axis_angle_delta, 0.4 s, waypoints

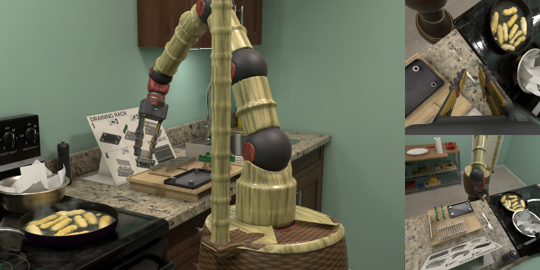R 594 74 180, -16 34 -93, 22 93 30, 32. Base. Camera -945 851 579, 82 -54 -20, -55 -83 0

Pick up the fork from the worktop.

position: 4.3 2.9 -2.6; rotation: -0.36 -0.47 0.81 30.6
base: 0.0 0.0 0.0
